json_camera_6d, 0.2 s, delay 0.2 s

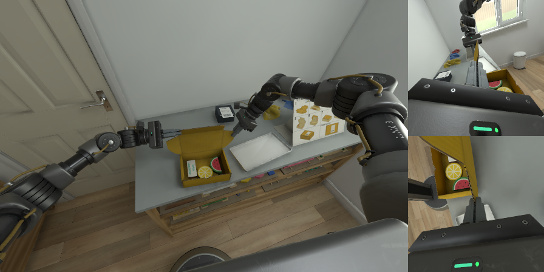R 148 -11 731, -50 67 55, -22 -71 67, 2. L -110 -17 628, 98 -13 12, 16 96 -24, 2. Base. Head -11 46. Camera 1519, 0 -69 -72
{"right": {"position": [0.148, -0.011, 0.731], "rotation": [-0.837, -0.216, -0.503, -0.219, -0.710, 0.670], "gripper": 0.002}, "left": {"position": [-0.110, -0.017, 0.628], "rotation": [0.083, -0.260, -0.962, 0.157, 0.957, -0.245], "gripper": 0.002}, "base": [0.000, 0.000, 0.000], "head": [-0.195, 0.807]}

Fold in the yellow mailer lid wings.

{"right": {"position": [0.148, -0.011, 0.732], "rotation": [-0.837, -0.219, -0.501, -0.218, -0.706, 0.674], "gripper": 0.000}, "left": {"position": [-0.107, 0.008, 0.631], "rotation": [0.163, 0.393, -0.905, 0.068, 0.911, 0.408], "gripper": 0.000}, "base": [0.000, 0.000, 0.000], "head": [-0.195, 0.807]}
